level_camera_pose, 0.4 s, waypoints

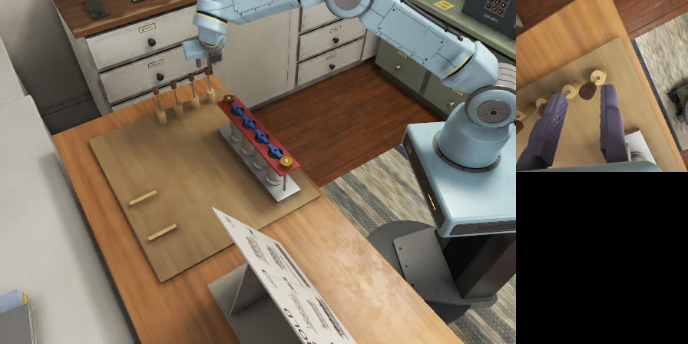R -143 687 999, -12 91 40, 96 0 29, 34. Camera 1703, -1 76 65, 100 2 0
R464672500488591540596500529034

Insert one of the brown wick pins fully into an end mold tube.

R463673500487590541595500530026
